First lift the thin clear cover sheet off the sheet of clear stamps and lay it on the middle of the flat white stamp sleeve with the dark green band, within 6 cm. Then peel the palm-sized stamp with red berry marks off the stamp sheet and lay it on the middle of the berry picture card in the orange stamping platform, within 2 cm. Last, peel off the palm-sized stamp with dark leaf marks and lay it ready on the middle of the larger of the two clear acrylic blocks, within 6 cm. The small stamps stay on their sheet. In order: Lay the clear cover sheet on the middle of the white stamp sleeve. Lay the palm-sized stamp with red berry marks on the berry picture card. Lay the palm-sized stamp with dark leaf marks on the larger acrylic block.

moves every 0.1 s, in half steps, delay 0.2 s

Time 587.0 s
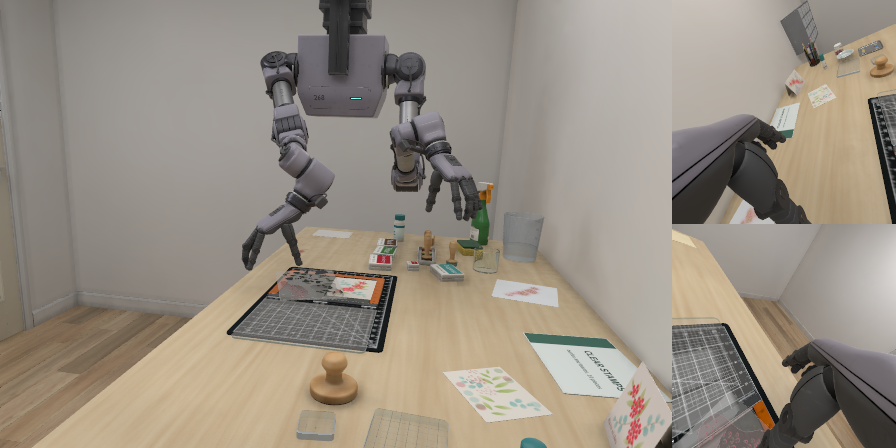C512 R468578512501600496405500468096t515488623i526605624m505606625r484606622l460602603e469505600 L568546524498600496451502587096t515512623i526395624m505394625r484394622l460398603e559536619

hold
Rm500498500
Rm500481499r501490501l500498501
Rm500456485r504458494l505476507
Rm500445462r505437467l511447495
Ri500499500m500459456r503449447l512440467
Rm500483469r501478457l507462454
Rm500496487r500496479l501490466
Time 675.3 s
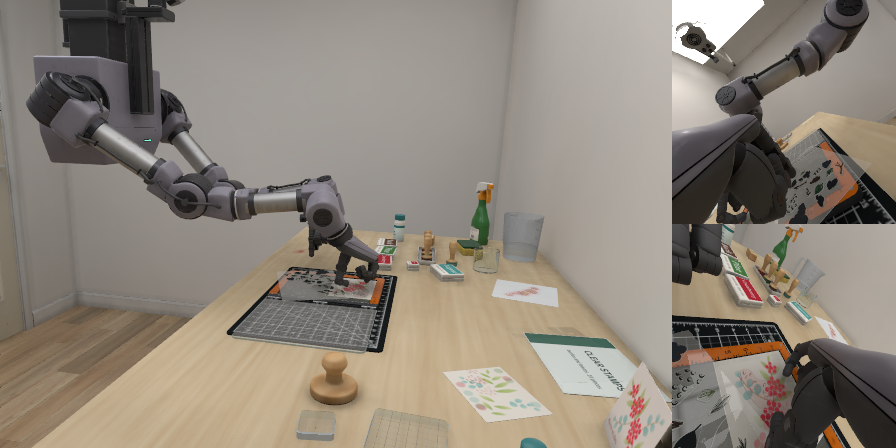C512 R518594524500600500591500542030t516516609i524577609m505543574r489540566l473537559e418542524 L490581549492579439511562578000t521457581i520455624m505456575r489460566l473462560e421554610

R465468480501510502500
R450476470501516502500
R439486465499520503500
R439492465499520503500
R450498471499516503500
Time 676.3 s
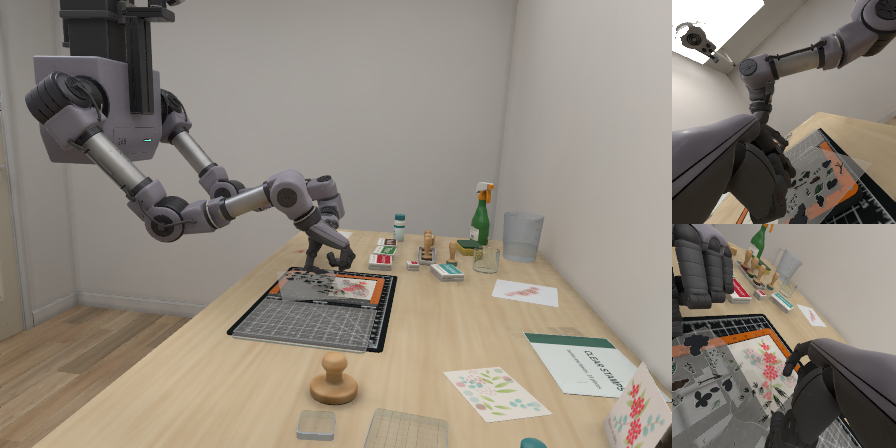C512 R501584514499600500597501525030t516516609i524577609m505543574r489540566l473537559e404557525 L490581549492579439511562578000t521457581i520455624m505456575r489460566l473462560e421554610

hold
hold
R500508500t500497503i500504505 L497508477
R500518500t500496505 L493518455
R499528498i500503504 L490526432
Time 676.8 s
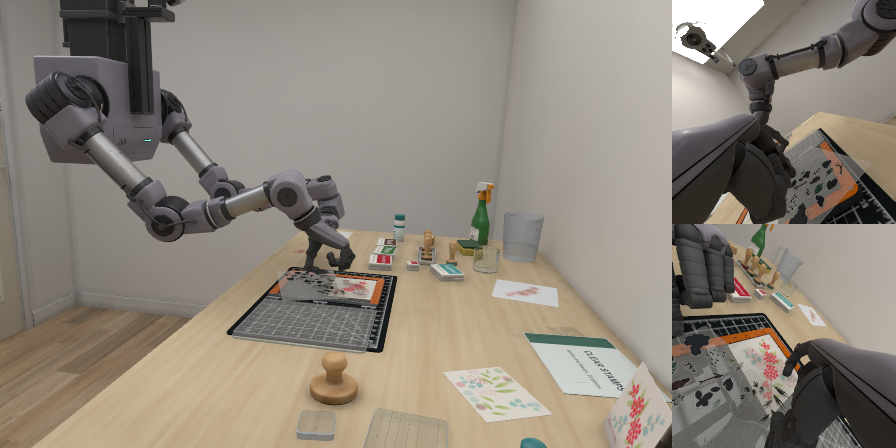C512 R501584514499600499597502525030t516516609i524577609m505543574r489540566l473537559e404557526 L490581549492579439511562578000t521457581i520455624m505456575r489460566l473462560e421554610

R501530497 L488530422
R500528500502500499500 L486530423
R500524500 L487530431
R500520500 L492528451
R500516500 L496524471
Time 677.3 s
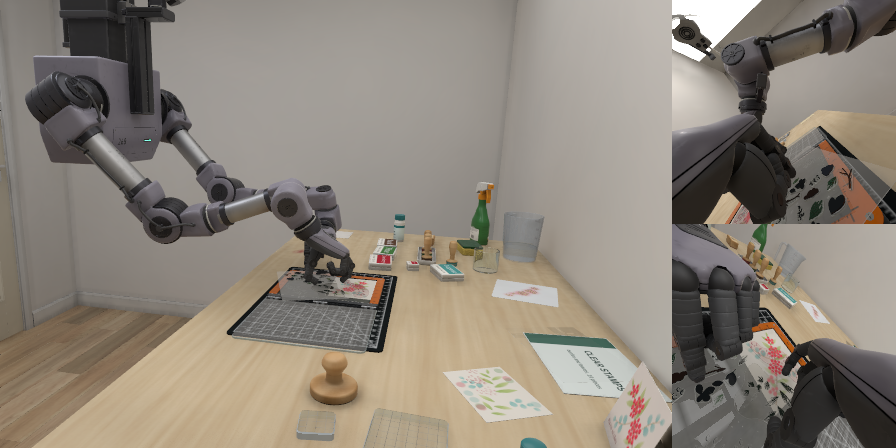C512 R501590514499600500597501525036t515512614i524581615m505543574r489540566l473537559e403558525 L487588533491579439511562578000t521457581i520455624m505456575r489460566l473462560e421550600

R500512500 L499520487
R500510500 L500520496
R500510500 L502518499
R498510501 L500522500i500499500
R497510499 L496524502503498501500
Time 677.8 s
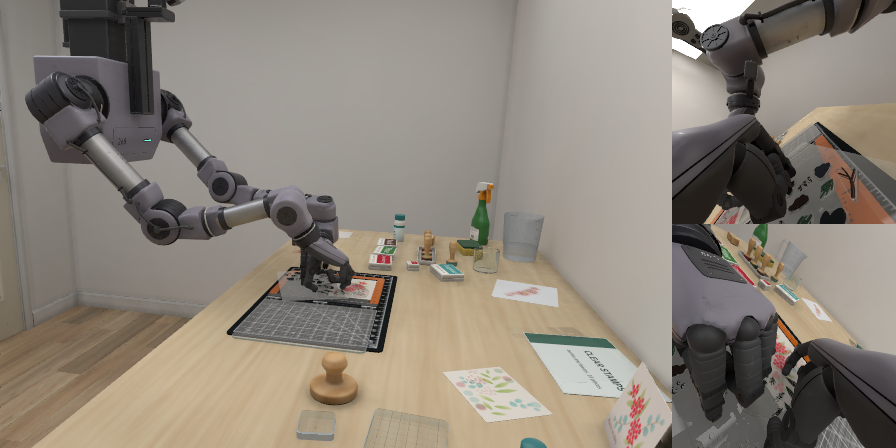C512 R501594514499600500597501525036t515512614i524581615m505543574r489540566l473537559e402558525 L486593525492579439511562578000t521457581i520455624m505456575r489460566l473462560e424546597

R496512502i500501501 L496528502503498501500i500499500
Li500499500
hold
Rt500500501 Li500499500
Ri500502502
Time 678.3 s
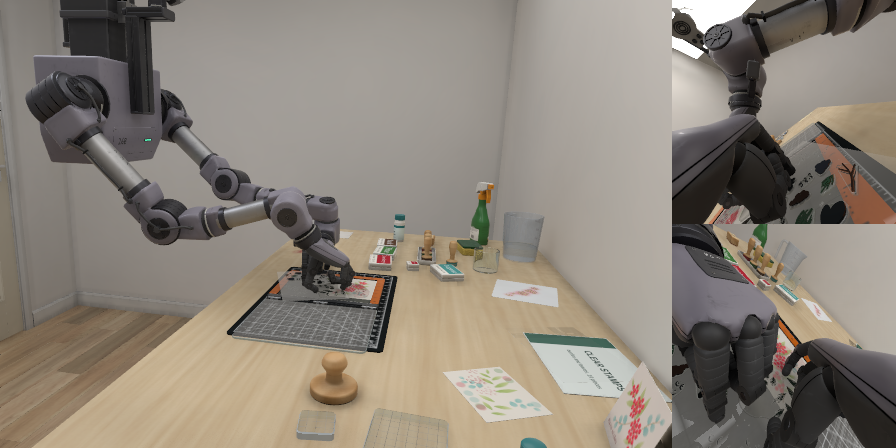C512 R501595514500600500597500525036t515511613i524580614m505543574r489540566l473537559e402558525 L487594525491578438511562578000t521456581i520453624m505456575r489460566l473462560e425544597

Rt500502498i500499498
R496514500t500506495i500496495
hold
R496510500t500504500i499496500
R496508502t501504501i499493501m500500499r500501498l500500499
Rt501505501i499492501m500500497l500500498
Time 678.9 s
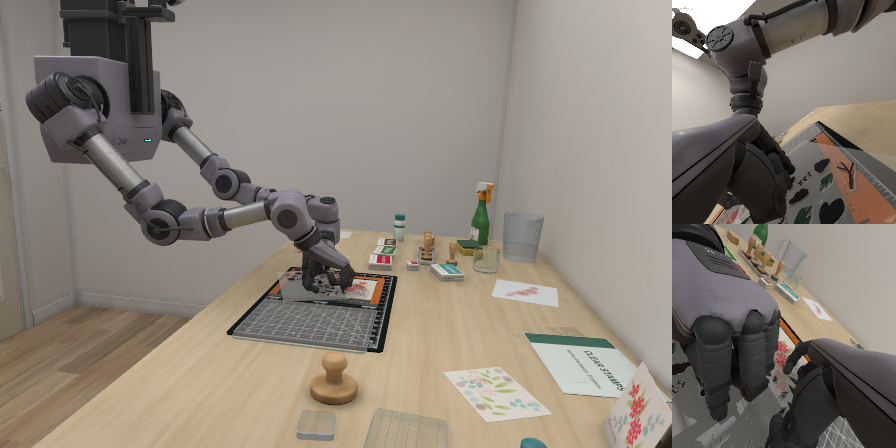C512 R501596514499600500597501525034t515513610i524581610m505543574r489540566l473537559e402559525 L487594525491578438511562578000t521456581i521452625m505456575r489460566l473462560e425544597

Rt501505501i499494501r500500497
Rr500500498l500501498
R494508501 Li500501499
R494506501
R494506501
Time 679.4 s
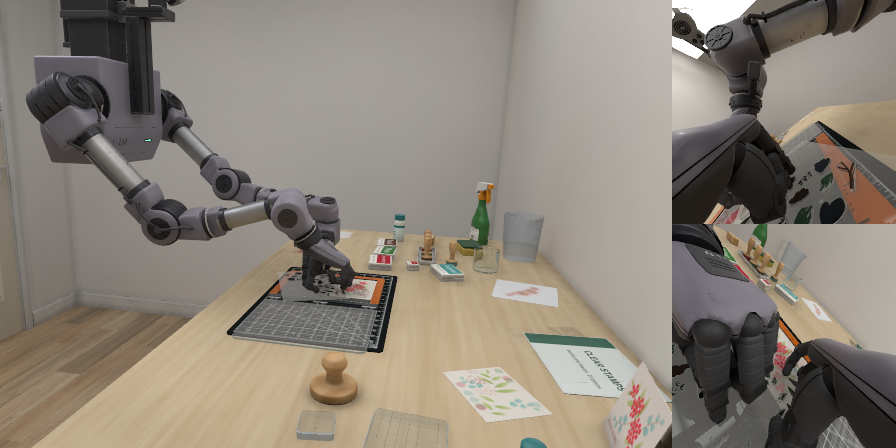C512 R502595514500600500597500525034t515512612i524580613m505543571r489540563l473538557e402559525 L487594525491578438511562578000t521456581i521451625m505456575r489460566l473462560e425544597

hold
R494504501
Ri499494499 Li500501499
R496504500 Li500501499
Li500501499
Li500500499
hold
hold
R496502500
Li500499500
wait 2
Rt502506499i499492498m500500499r500500499 Li500499500
Rt502507499i499491498l500500499
Rt502508499m500500498 Li500499500
Ri499490497r500501499
Rt502509498i499489497l500500499 Li500498500
Rt502510498i499488497m500501499 Li500498500
Li500498500
Rt503512498i499487496m500500499r500500499l500500499
hold
Rt503513498i499485496m500500499r500500498
Rt503514497i499484495m500500499l500501499
hold
Rt503516497i499483495m500500498
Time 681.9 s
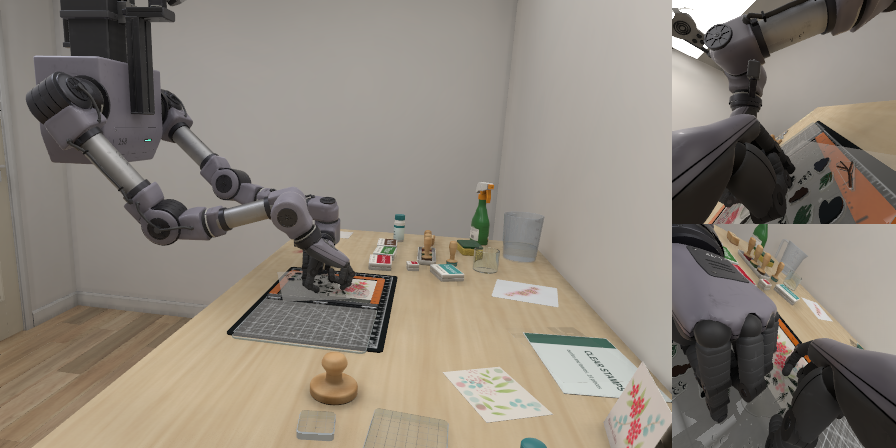C512 R501595514499600500597501525033t515514612i524580613m505544567r488541559l473539554e402558525 L487594526491578438511562578000t521456581i521450625m505456575r489460566l473462560e425544597

hold
Rt503517496i498481494r500501499l500500499
Li500498500
Rt503519495i498480493m500501499r500501499 Li500498500
Li500498500
Rt504520495i498478493r500500499l500501499
hold
R496500500t504522495i498477492m500500499r500500499
R496498500
R496496500
R498494501
R498494501
R498490501
R497488499 Li500499500
R500486500
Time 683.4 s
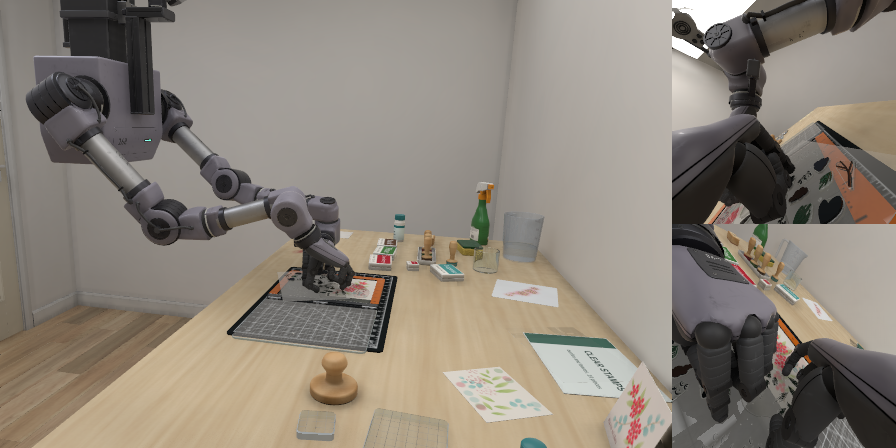C512 R501595514499600500597501525033t514515613i524580613m505545563r488543557l472540552e402558525 L487594526491578438511562578000t521456581i521450625m505456575r489460566l473462560e425544597

R500484500
R500480500
R500478500
R497488499t506521493i498477491m500500499r500501499l500500499
R497490499 Li500500499
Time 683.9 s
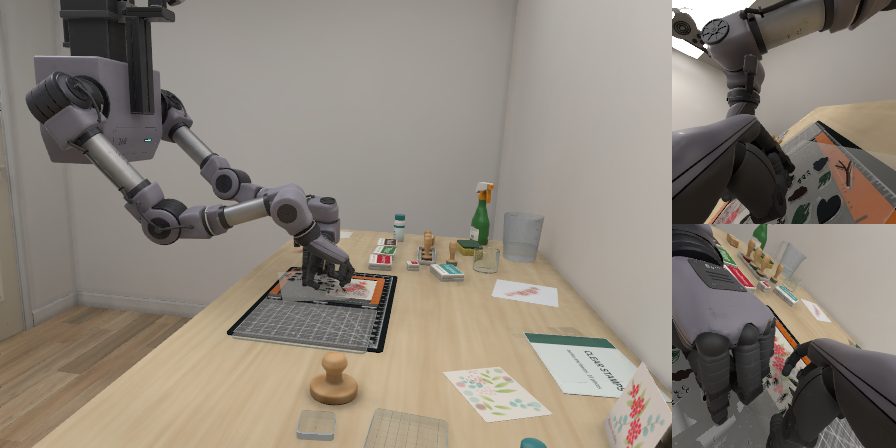C512 R501592514499600500597501525032t514515613i524580614m505545563r488543557l472540552e402558525 L487594526492578438511562578000t521456581i521449626m505456575r489460566l473462560e426544597

R497488499
R497486499 Li500501499
R497486499 Li500501499
Li500501499
Li500501499
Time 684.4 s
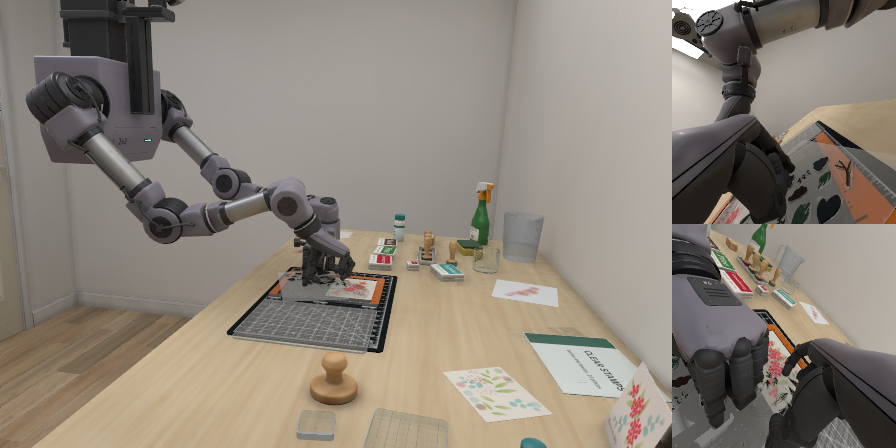C512 R501588514499600500597501525033t515515613i524580614m505545563r488544556l472540551e403558525 L487594526492578438511562578000t521456581i521449626m505456575r489460566l473462560e426544597

Li500501499
hold
Li500502499
hold
R497502497 Li500502499
R495502498 Li500502499
Li500502499
Li500502499
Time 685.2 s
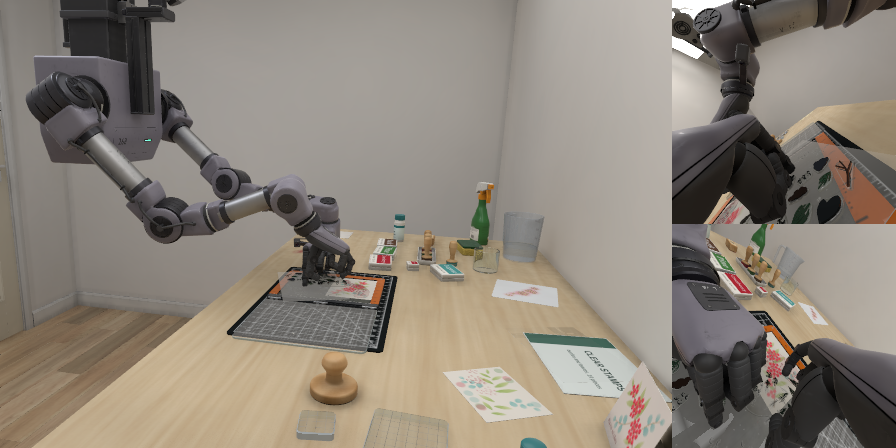C512 R501587514499600500597501525033t515515613i524580614m505545563r488544556l472540551e403557525 L487594525492578438511562578000t521456581i521450626m505456575r489460566l473462560e426544597

Li500502499
Li500502499
R497500497 L490522498i500502499
R497500493 L491516495i500502499
R497498488 L493508494i500502499
R496496486 L494498492i500501499
R495494483 L497488493i500499500
R496494480 L500476496i500498500
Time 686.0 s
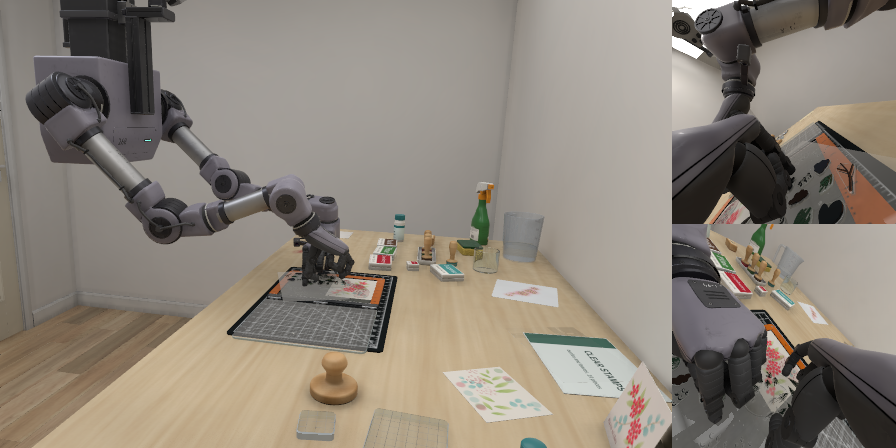C512 R500587513499600500597501525033t515515613i524580614m505545563r488544556l472540551e403558524 L487593525492579439511562578000t521456581i520452625m505456575r489460566l473462560e425545597

R497492477 L501466508500498500500
R497490477 L502462525497494499500i500499500
R495488474 L499464548496490500500
R494486472 L500464570496484500500i500499500
R495482469 L503462586496482500500i500499500
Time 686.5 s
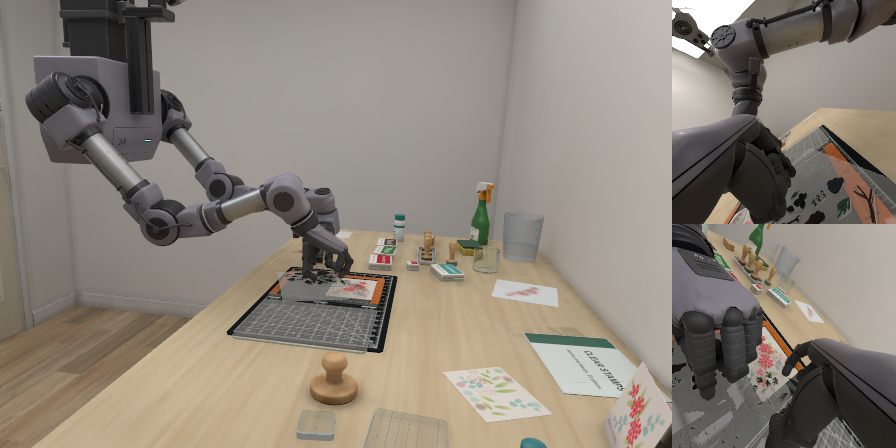C512 R500585507499600500597501525033t515515613i524580614m505545563r488544556l472540551e403558520 L487587526493579439509562578000t521456581i520455624m505456575r489460566l473462560e420549596

R495482467 L501464593494480501500
R496482467 L502464595492480501500i500499500
R496480467 L501464598494480501500
R495480467 L503462597494480501500i500499500
R494480466 L502464595493480499500
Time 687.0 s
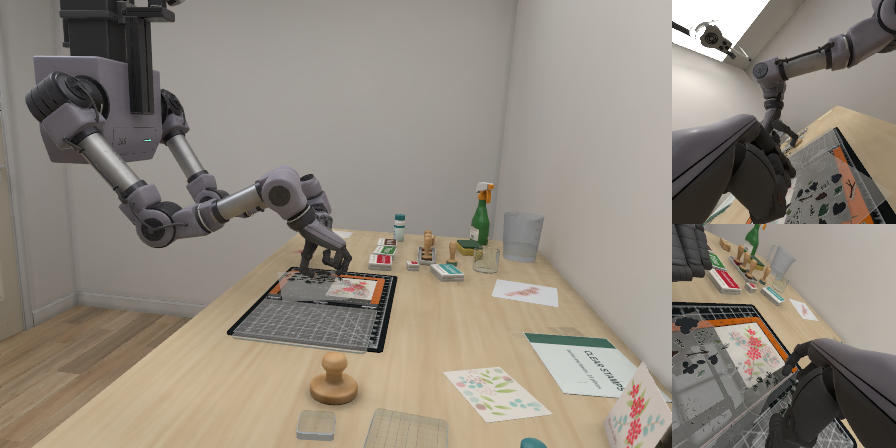C512 R498581499499600500597501525033t515515613i524580614m505545563r488544556l472540551e403558514 L488577547504576435497565576000t521457581i520455623m505456575r489460566l473462560e409562608

R494482466 L502466595493480499500
R495482469 L501468587494482501500
R497484473 L501470578494484501500i500499500
R499486477 L501476563496486500500
R498492486 L501484541497490499500
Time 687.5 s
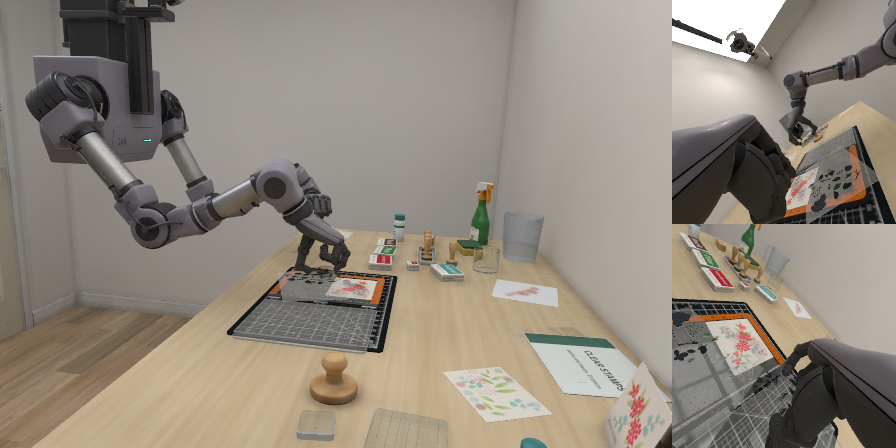C512 R497576491499600500597501525033t515515613i524580614m505545563r488544556l472540551e404556506 L488567571516572433484569571000t521457581i520456623m505456575r489460566l473462560e402569629

L501494517498496501500i500497501
R499500498
Li500499500
Li500498501
Li500498501
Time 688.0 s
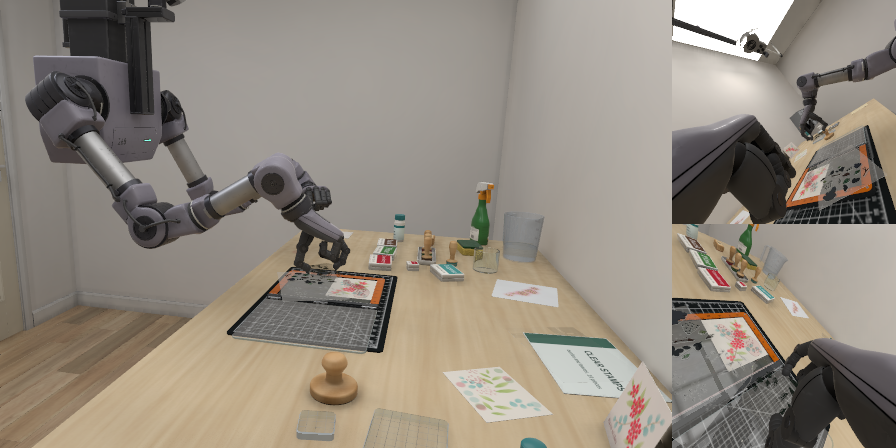C512 R497574488499600500597501525033t515515613i524580614m505545563r488544556l472540551e404556504 L488564580520571432479571568000t521457581i520455624m505456575r489460566l473462560e399569639

Li500498501
R503500501
Li500499500
hold
hold
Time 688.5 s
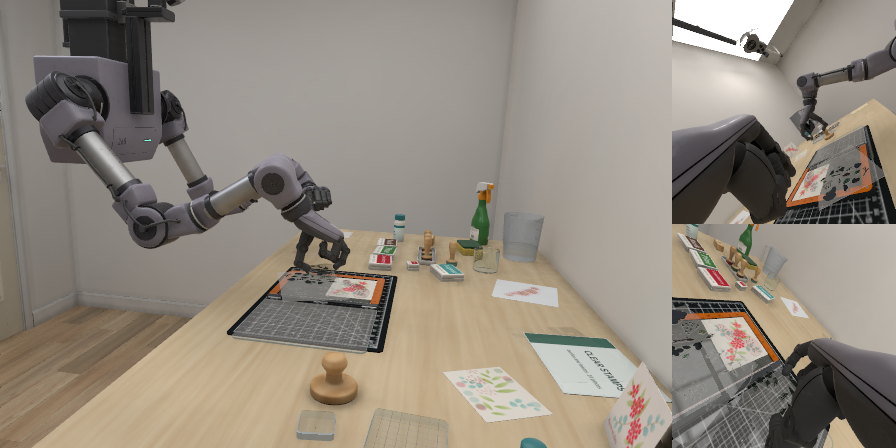C512 R497574488499600500597501525033t515515613i524580614m505545563r488544556l472540551e404556504 L488564580520571432479571568000t521456581i520453624m505456575r489460566l473462560e399569639

hold
Li500498501 B502495500
B505488500
B509478500
L500500496 B513469500
B516460500
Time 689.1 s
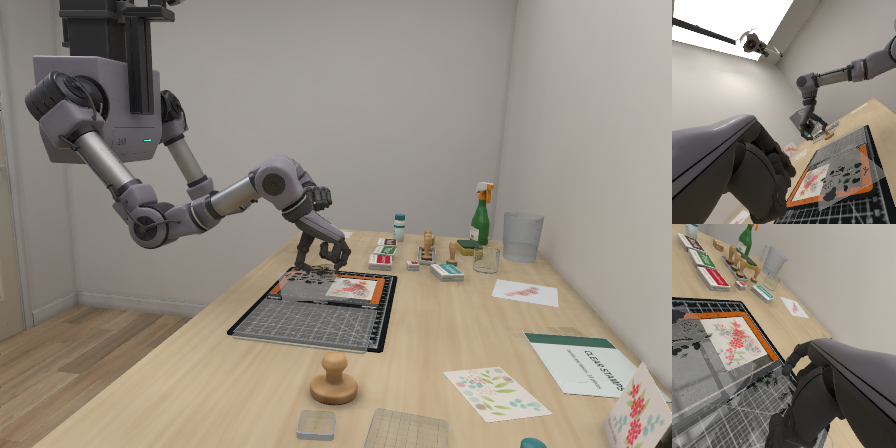C512 R497574486499600500597501525033t515515613i524580614m505545563r488544556l472540551e405556502 L489564579520571433479570568000t521456581i520454624m505456575r489460566l473462560e400569637

B518453500
B520447500
B523442500
B525437501
B526434501
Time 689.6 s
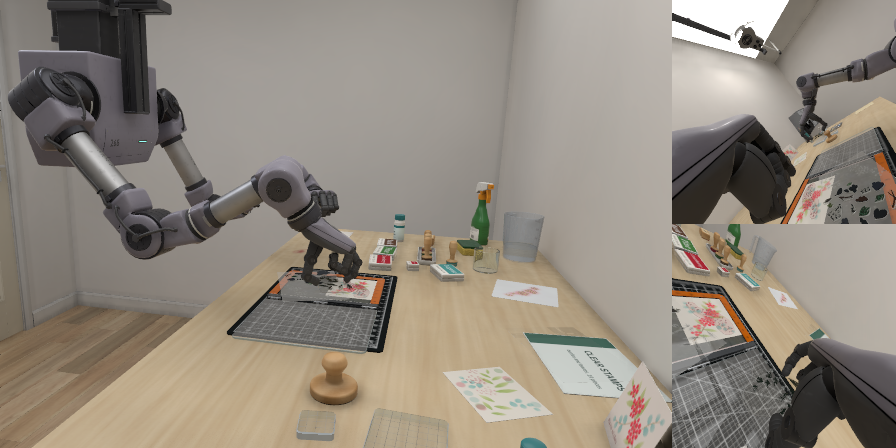C512 R503574464499600500597501525033t515515613i524580614m505545563r488544556l472540551e410555480 L494564556520571432479571568000t521456581i520453625m505456575r489460566l473462560e405569615

B527432500
B527432500
B526434500
B525436500
B524439500
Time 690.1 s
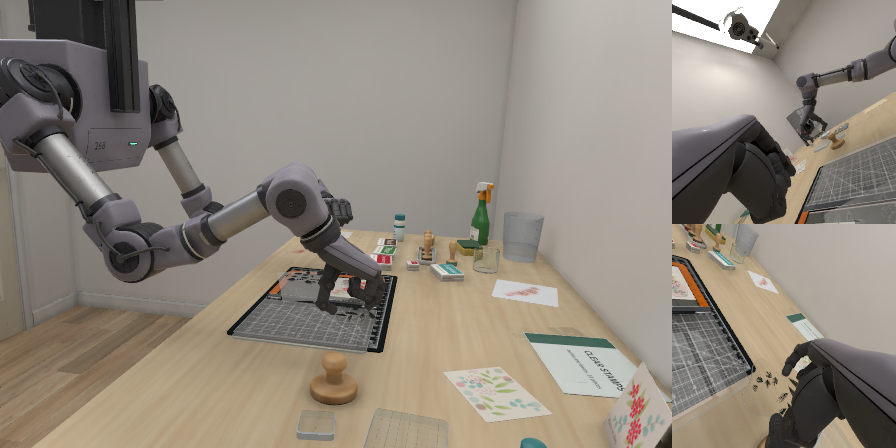C512 R511574428499600500597501525033t515515613i524580614m505545563r488544556l472540551e419555444 L503564520520571432479571568000t521456581i520453625m505456575r489460566l473462560e413569580

B522445500
B520450501
R500500500 B517458500
B514464500
B510474500
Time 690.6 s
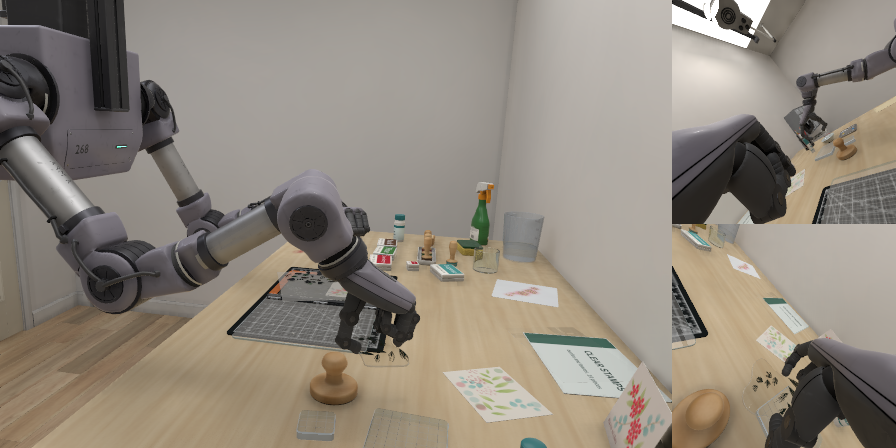C512 R519574397499600500597501525033t515515613i524580614m505545563r488544556l472540551e426555413 L510564489521571432479571568000t521456581i520453625m505456575r489460566l473462560e421569548

B506483500
B503492500
hold
Rt506521494
hold
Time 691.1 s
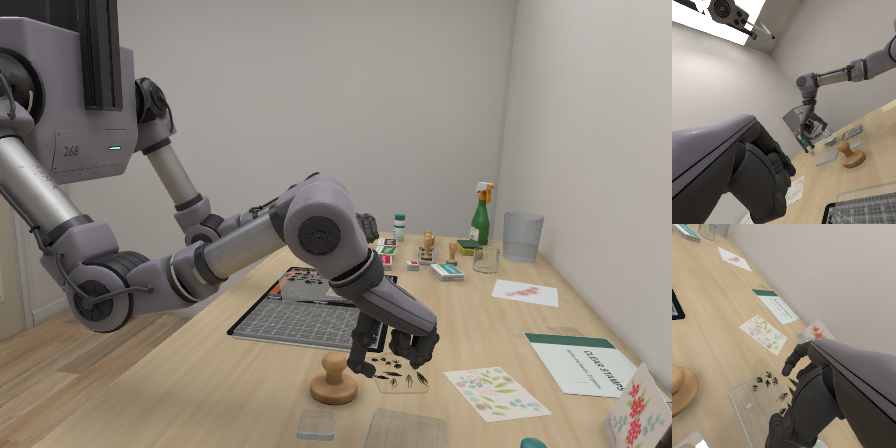C512 R522574384499600500597501525033t515515613i524580614m505545563r488544556l472540551e429556400 L513564476521571433479571568000t521456581i520453625m505456575r489460566l473462560e424569535

hold
hold
hold
R505510496500508500500
R509522490500518500500
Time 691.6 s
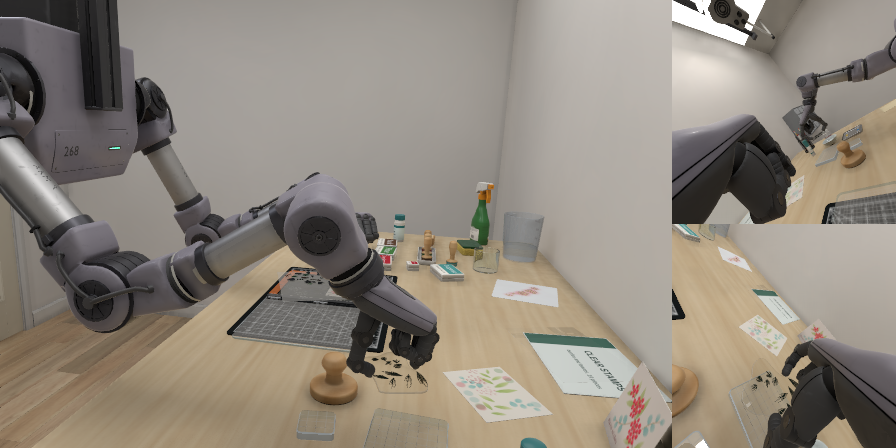C512 R522574384499600500597501525033t516515613i524580614m505545563r488544556l472540551e429556400 L513564476521571432479571568000t521456581i520453625m505456575r489460566l473462560e424569535

R511534486500526500500
R514542481500532500500
R515544480498532501500
R514542483498528501500
R512540488499522498500
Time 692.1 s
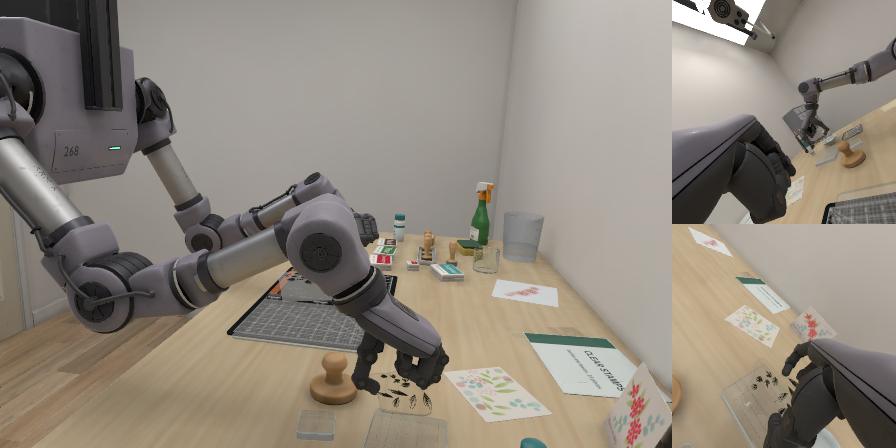C512 R524580381499600501600501508033t516515613i524580614m505545563r488544556l472540551e429556401 L513564476521571433479571568000t521456581i520453625m505456575r489460566l473462560e424569535

R508540492499516498500
R503536497
R499532498
R499524498
R499518498
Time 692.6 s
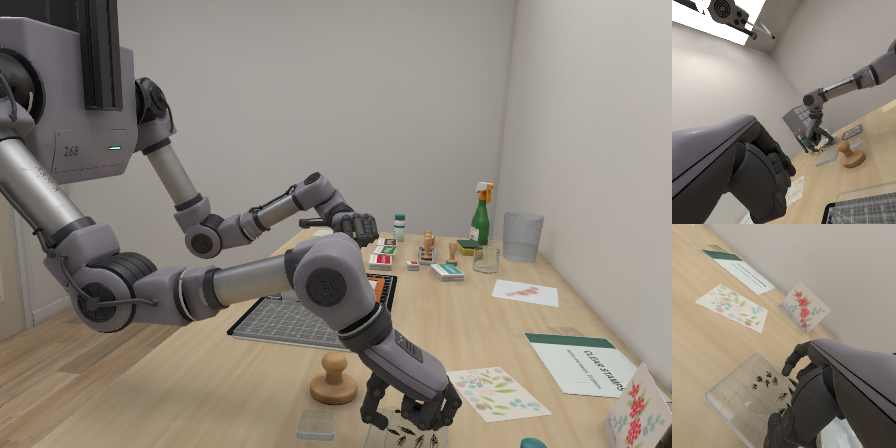C512 R527591378499600500600501491033t516515613i524580614m505545563r488544556l472540551e428557403 L513564476521571433479571568000t521456581i520453625m505456575r489460566l473462560e424569535

R500512500
R500510500
hold
hold
hold
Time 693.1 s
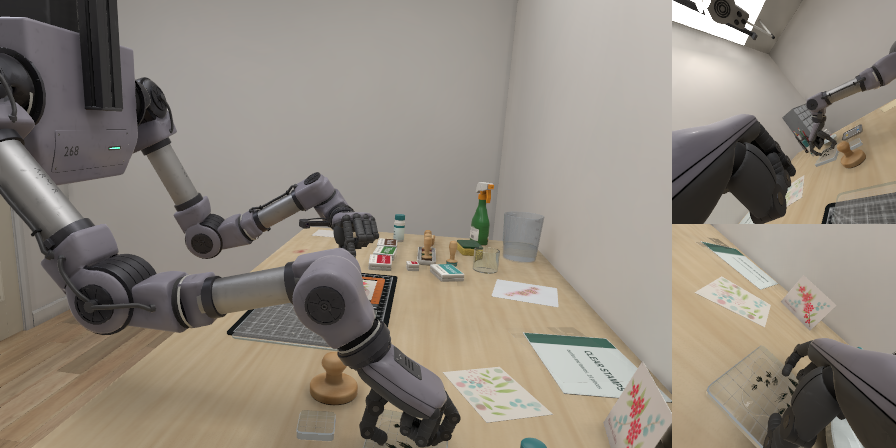C512 R527595378499600500600501491033t516514613i524580613m505545563r488544556l472540551e427558403 L513564476521571432479571568000t521456581i520453625m505456575r489460566l473462560e424569535

Rt502511498i499488497
R498500501t500499500i500499500
R498498501t500499501i500501501
R500496500t500499502i500501502
R500490500t500498503i500502503
R500484500t500498503i500502503m500500501r500499501l500500501
R500478500t500496503i500503503m500499505r500498505l500499504
R500470500m500499506r500499505
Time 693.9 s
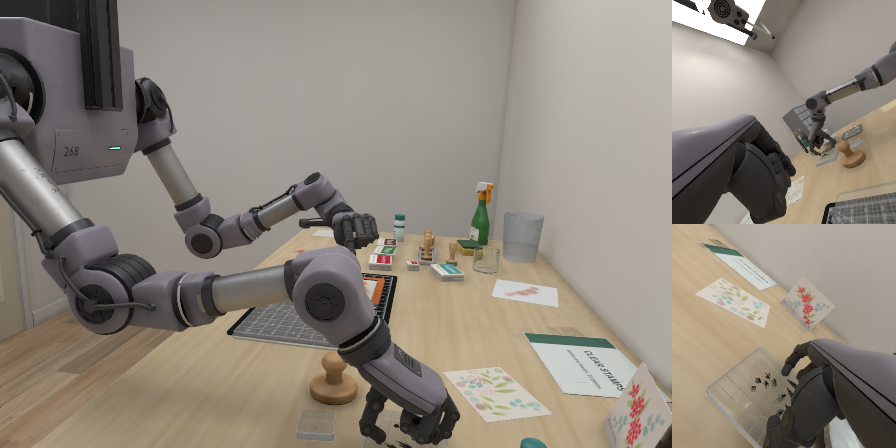C512 R527594378499600500600501491036t516512615i524581616m505545563r488544556l472540551e427558403 L513564476521571432479571568000t521456581i520453625m505456575r489460566l473462560e424569535

R500458500t499498501m500500506r500499505l500499504
R497450499500500496500t499499500m500500506r500499505l500499504
R495448493499500487500m500500505r500499504l500499504
R489452490498500479500t500499500r500499503l500499503
R484456487498498470500m500500502r500499502l500499502
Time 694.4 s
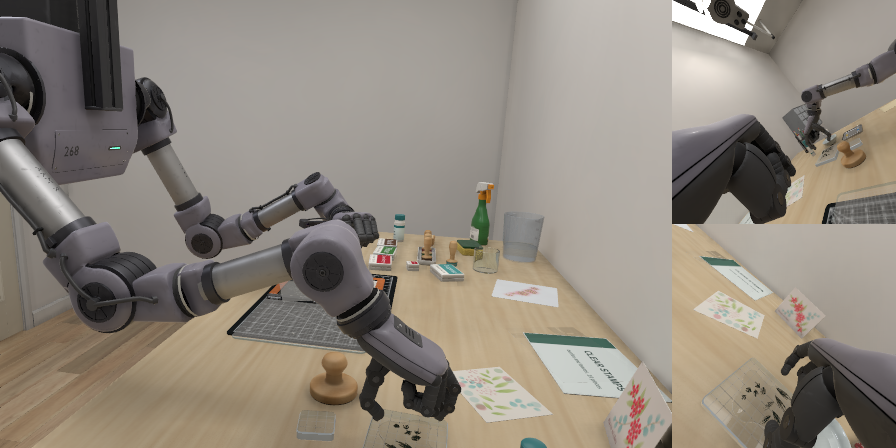C512 R527584378501600500600499491040t515509618i524584618m505544571r489541563l473539557e428557403 L513564476521571432479571568000t521456581i520453625m505456575r489460566l473462560e424569535

R480462489498496466500
R479462487498496461500
R479464487498496461500
R480466485498498461500
R480466485497498462500
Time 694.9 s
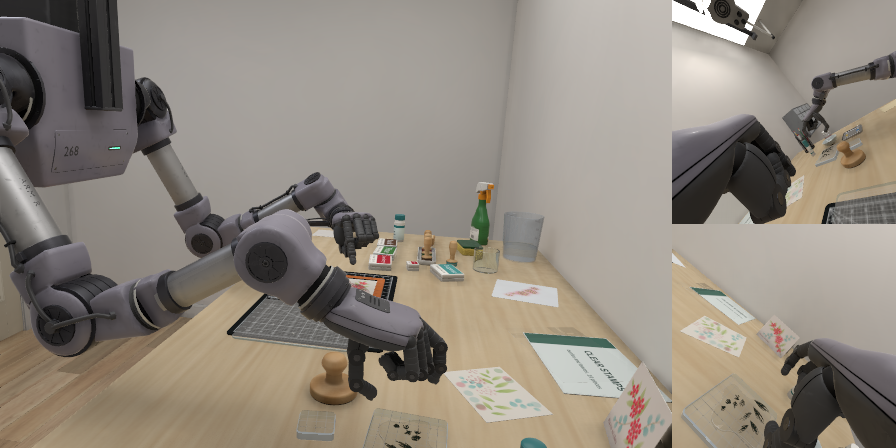C512 R523573375530596499595470494041t515508618i524584618m505544574r489540566l473537559e417564400 L513564476520571432479571568000t521456581i520453625m505456575r489460566l473462560e424569535

R483468486497498462500
R484472487498496466500
R486478489499496472500
R490482491499498478500
R494490496499500487500
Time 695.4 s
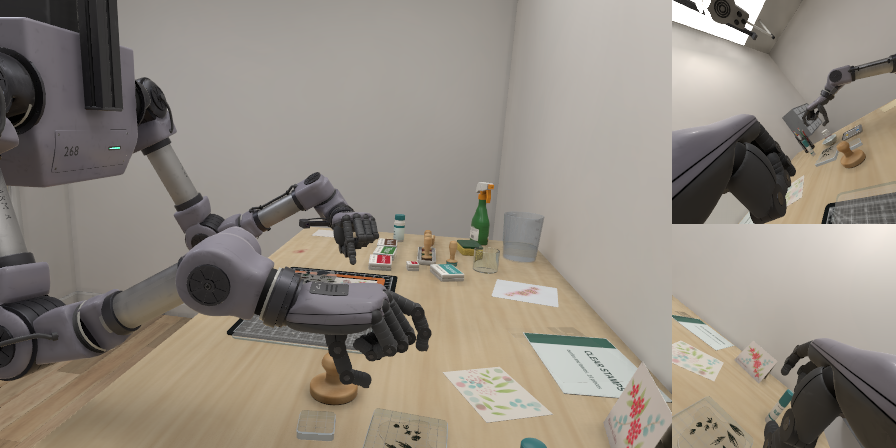C512 R520564371558581498581442497041t515508618i524584618m505544574r489540566l473537559e402570393 L513564476520571432479571568000t521456581i520453625m505456575r489460566l473462560e424569535

hold
R500500500
hold
hold
hold
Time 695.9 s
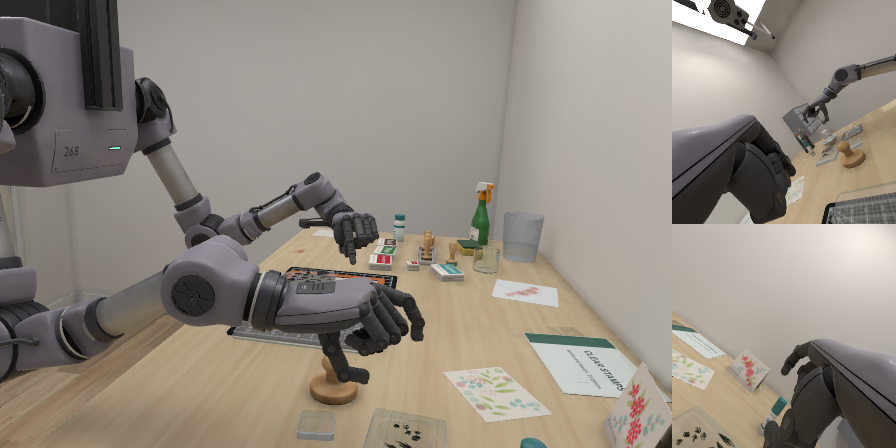C512 R519562371564577497577436497041t515508618i524584618m505544574r489540566l473537559e397571391 L513564476521571432479571568000t521456581i520453625m505456575r489460566l473462560e424569535

hold
hold
hold
hold
hold
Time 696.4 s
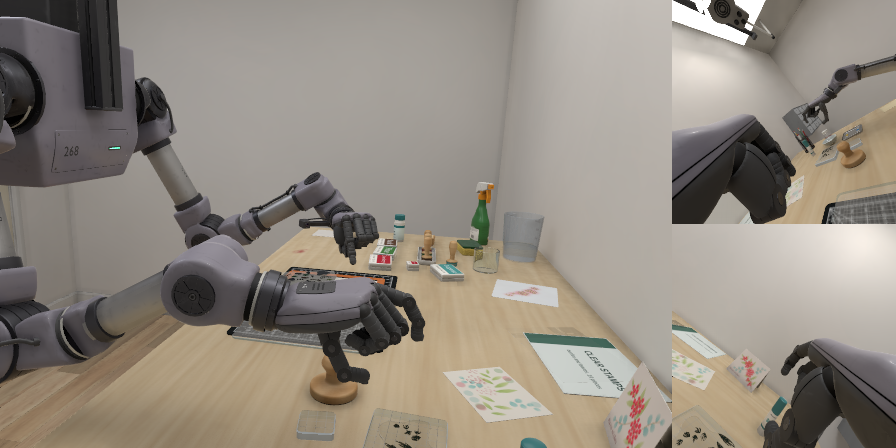C512 R519562371564577497577436497041t515508618i524584618m505544574r489540566l473537559e397571391 L513564476521571432479571568000t521456581i520453625m505456575r489460566l473462560e424569535

done
